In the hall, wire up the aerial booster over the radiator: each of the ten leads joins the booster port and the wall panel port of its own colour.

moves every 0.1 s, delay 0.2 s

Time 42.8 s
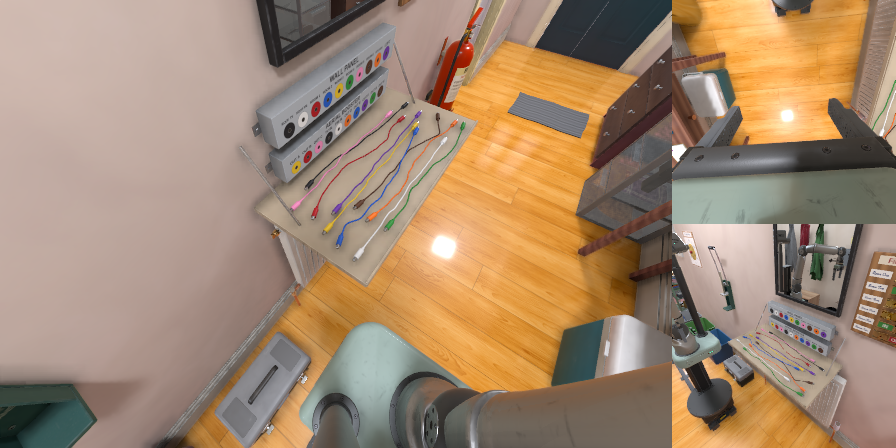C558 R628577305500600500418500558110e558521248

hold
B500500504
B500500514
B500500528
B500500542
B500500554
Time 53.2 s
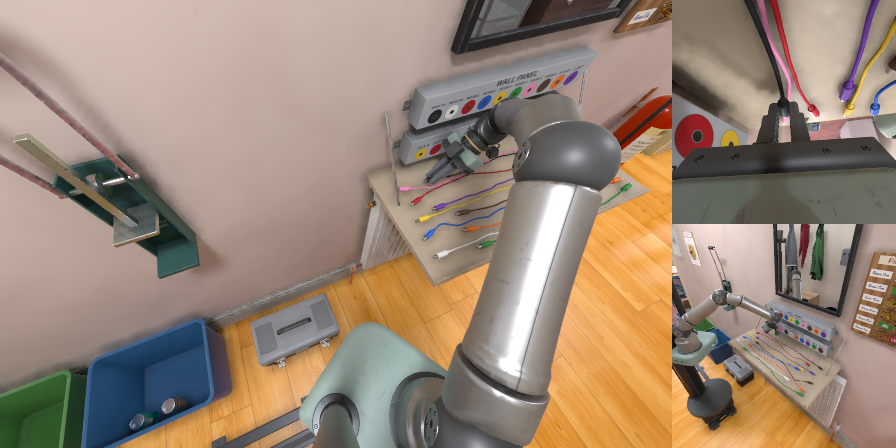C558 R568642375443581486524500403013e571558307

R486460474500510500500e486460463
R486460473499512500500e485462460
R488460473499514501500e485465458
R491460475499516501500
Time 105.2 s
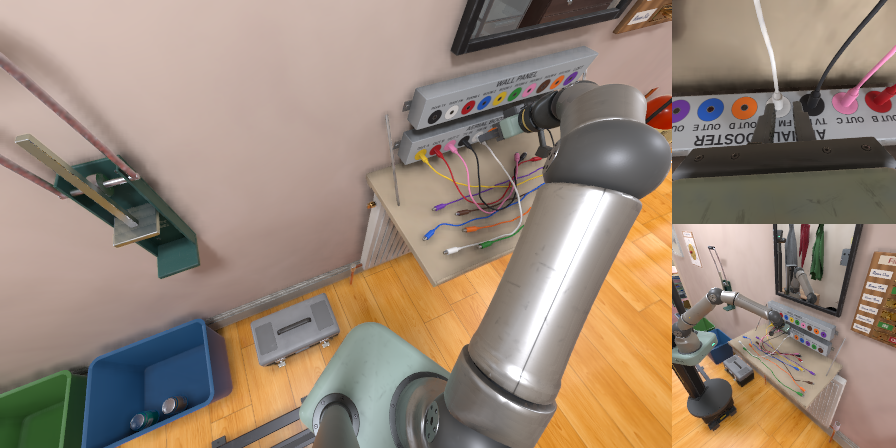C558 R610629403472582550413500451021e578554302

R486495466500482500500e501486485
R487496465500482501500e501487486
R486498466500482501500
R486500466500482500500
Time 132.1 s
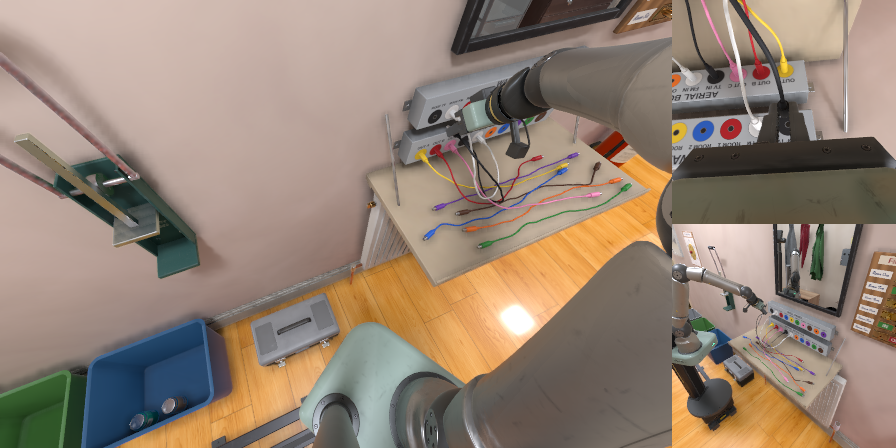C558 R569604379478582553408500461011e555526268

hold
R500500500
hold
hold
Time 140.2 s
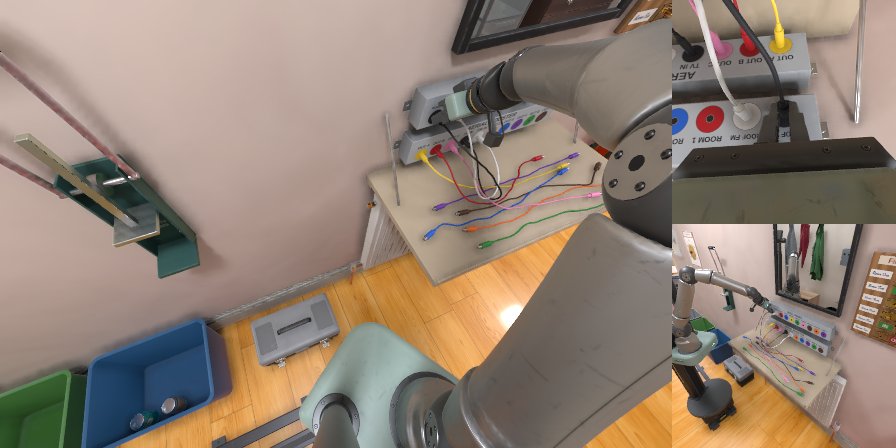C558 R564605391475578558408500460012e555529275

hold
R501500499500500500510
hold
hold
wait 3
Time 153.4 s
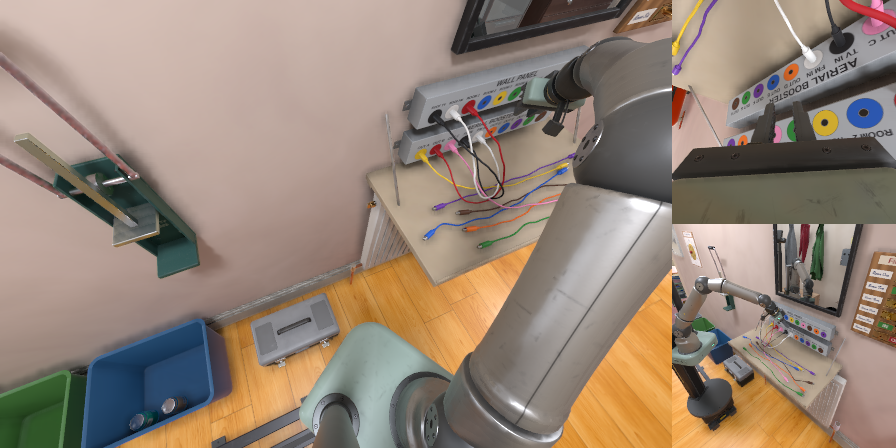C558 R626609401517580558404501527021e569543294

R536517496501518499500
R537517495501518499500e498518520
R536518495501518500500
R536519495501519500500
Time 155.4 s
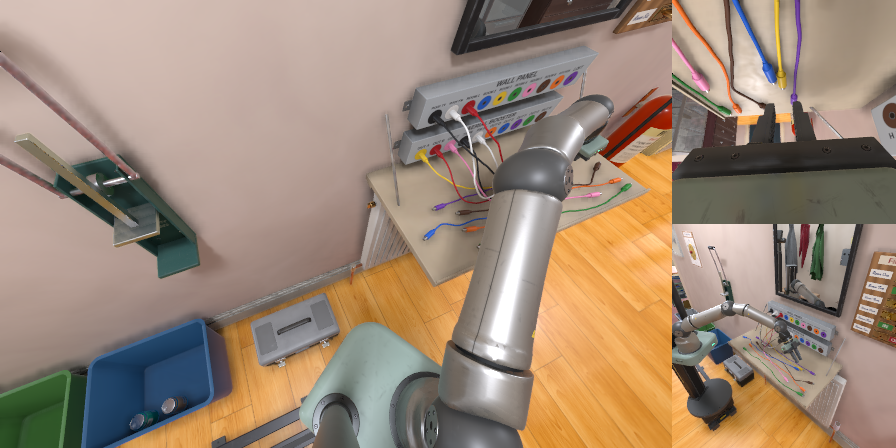C558 R677639397558577528457500590021e580582318

R516520507
R509522504
R503517502
R501512501
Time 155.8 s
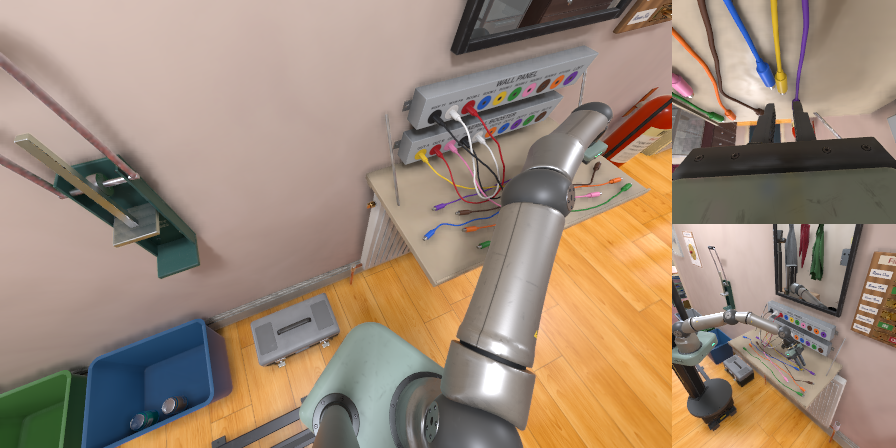C558 R684647400558577527457500590021e588594318

R499506504501498500500
R497502506500496500500
R495502508500494500500
R492502508500493500500
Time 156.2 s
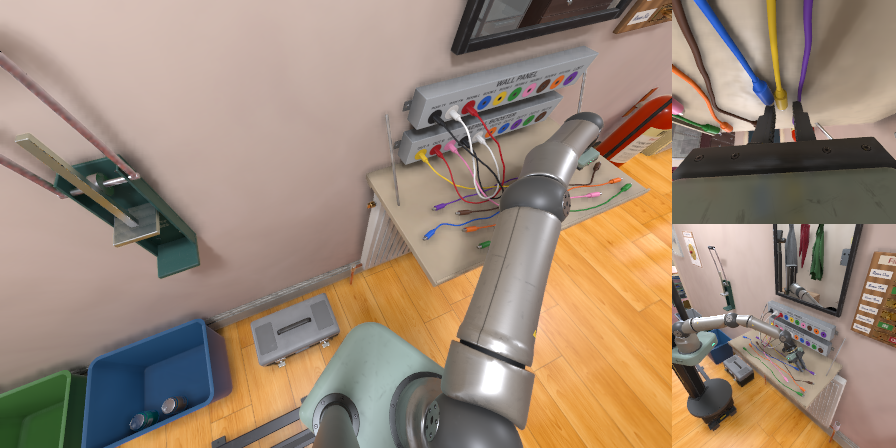C558 R684650401558576529455499590021e589595319

R490502503500495500500
R489502498500497501500
R489502495
R491502495
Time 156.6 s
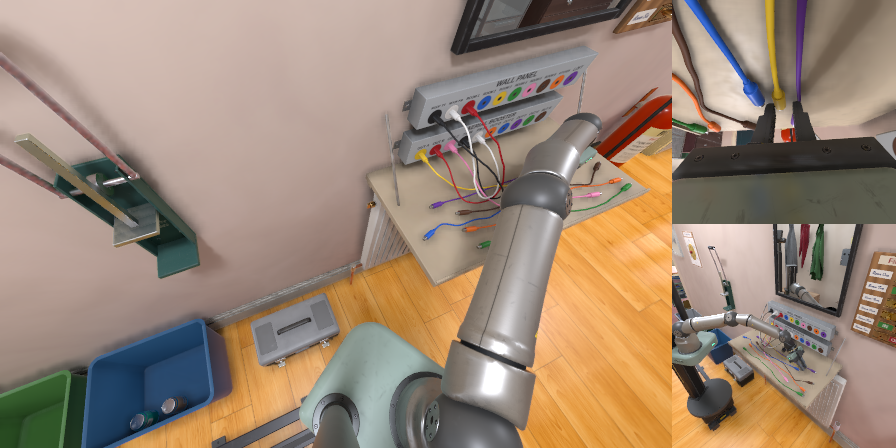C558 R681650403556576534449499586021e586590319

R493503497499500500500
hold
hold
R499504499
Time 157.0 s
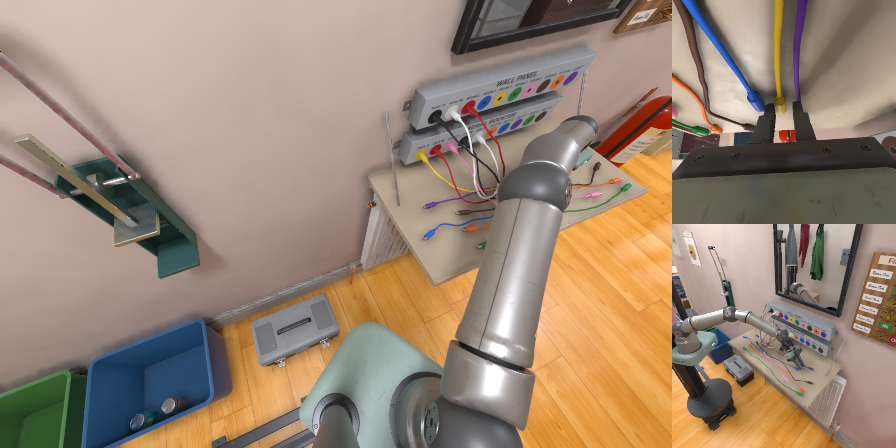C558 R678650401555576534448499585021e583587319

R499504499499500501479
hold
hold
hold
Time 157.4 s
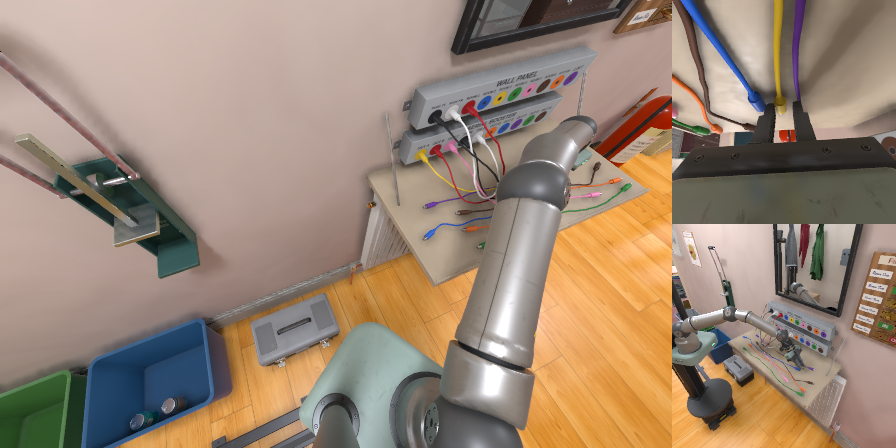C558 R678650401555576534448499585012e583587319

hold
hold
R500501499
R500498499
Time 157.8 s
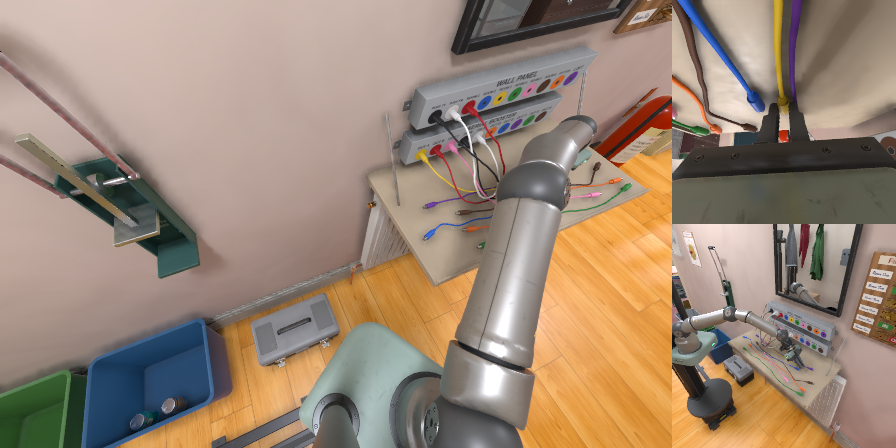C558 R678650402555576534448499585012e583587319

R502499496499503500500
R503500494500505500510
R502502496500505500507
R501503498
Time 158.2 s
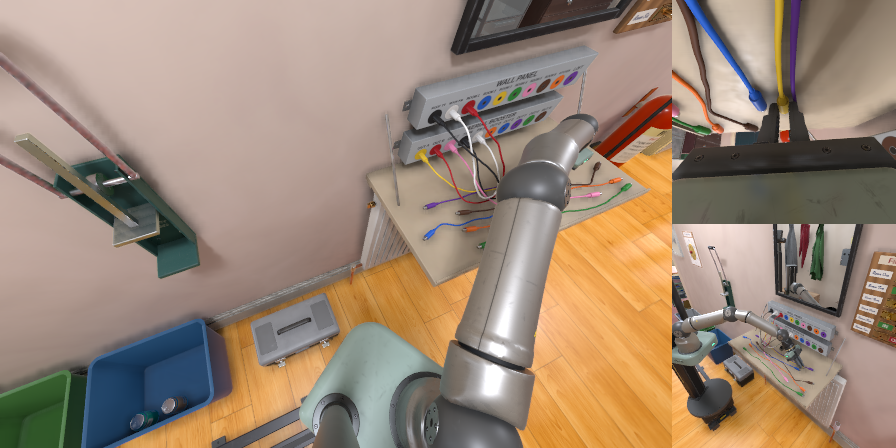C558 R679650400556577532451500587013e583588319

R498503499500501500500
R496503498
R496503498
R497504498
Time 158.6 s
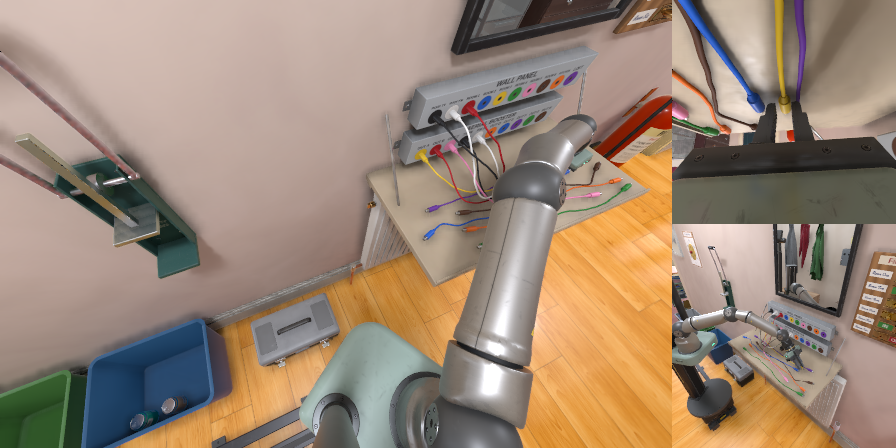C558 R679650399557576530454499589019e581587320

hold
hold
hold
R499503499499500501481
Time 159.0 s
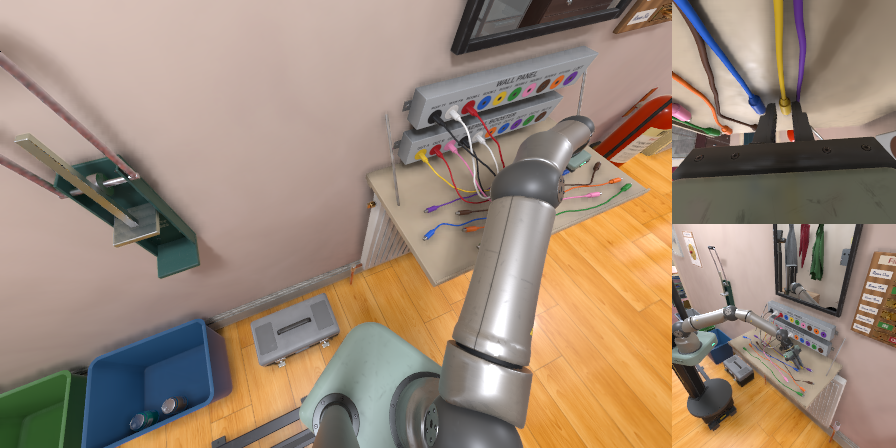C558 R678650399557576531454499589019e581587320

hold
hold
hold
hold
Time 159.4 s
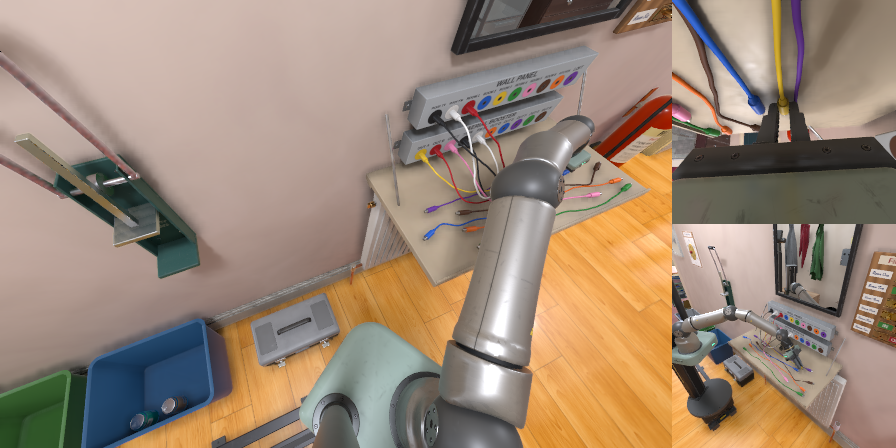C558 R678650399557576531454499589012e581587320

hold
R496497497499498500500
R492489496499496500500
R487480496499493500500e489475494
R483475496499489500500
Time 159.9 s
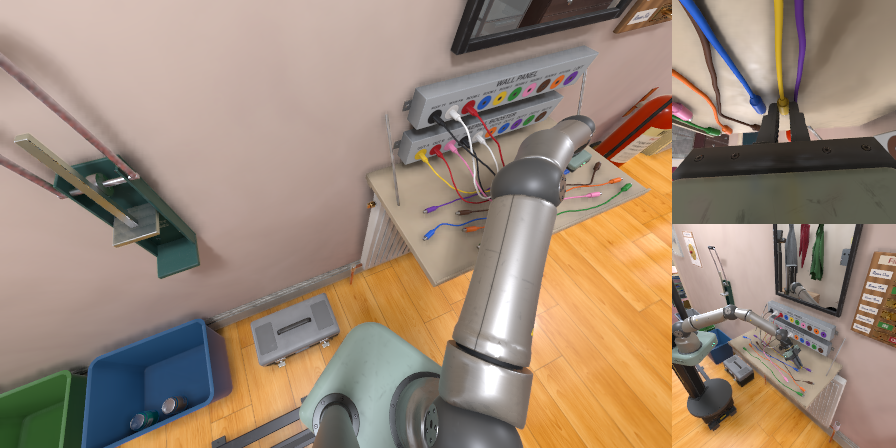C558 R676648398556576532451500587012e579583319

R479474496499485500500
R477476495499483499500
R476478496500483499500
R475479497500482499500
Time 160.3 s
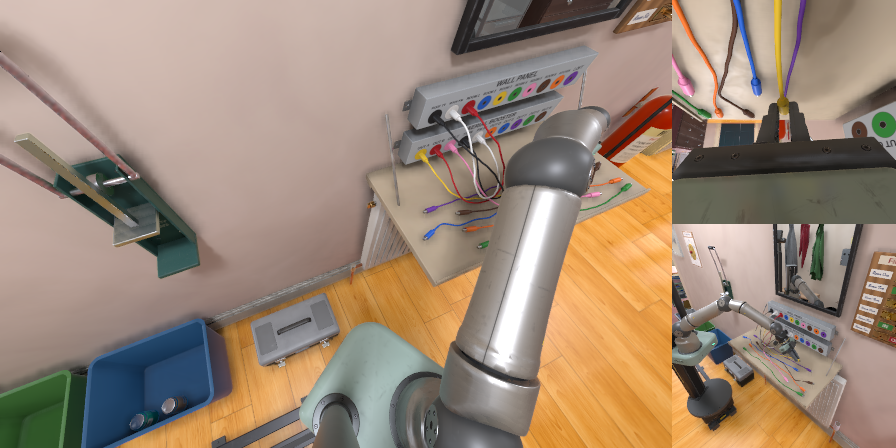C558 R668638396549576542434501575012e576567312

R475480498499482499500
R475481498499482500500
R475481498499482500500
R475482497500482499500
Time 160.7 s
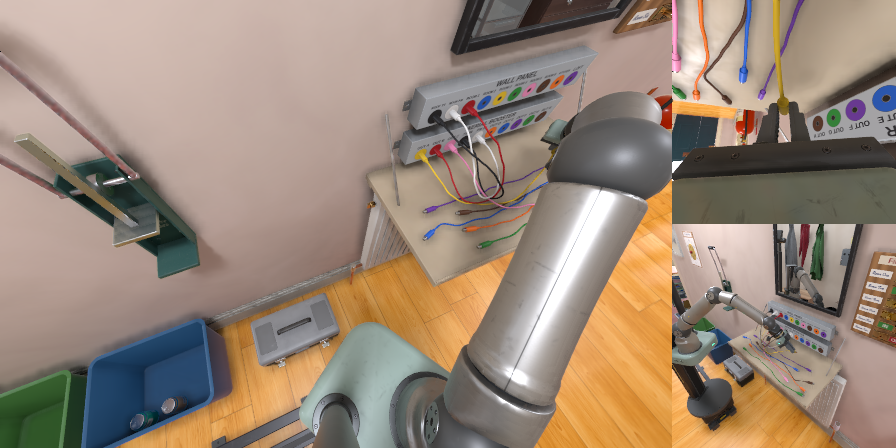C558 R656629395538576553416503555012e578553300

R474483498500482499500
R475483498500482499500
R475483498499482500500
R475483498499482500500
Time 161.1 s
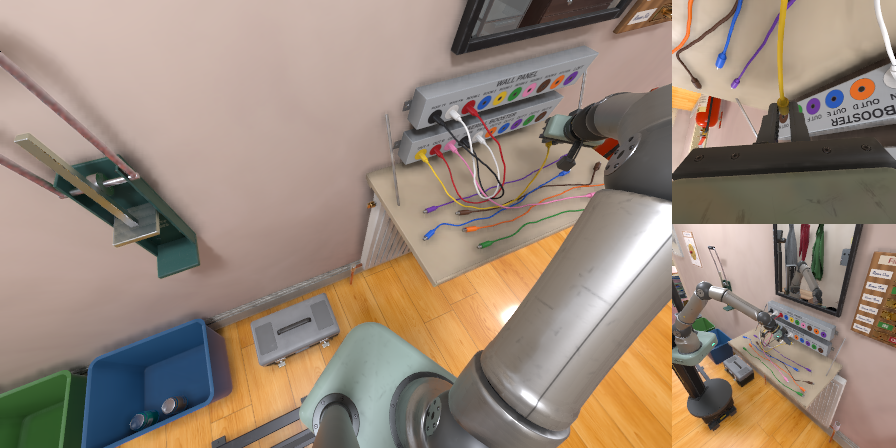C558 R645621394523575562405505530012e581544290

R474483499500482499500
R474483499500482499500
R474483500500482499500
R474484502500482499500
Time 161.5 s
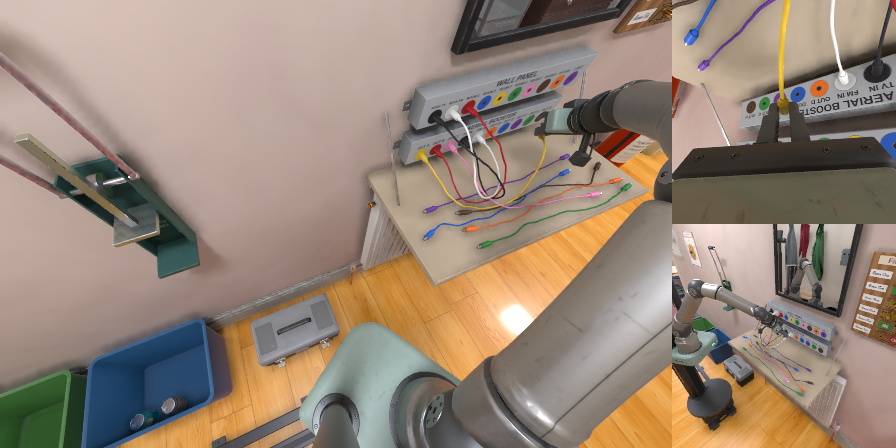C558 R634613393507576565400507503012e583540282

R474485504500482500500e500499498
R475486507500483500500
R477488511500485499500
R481491512500487499500
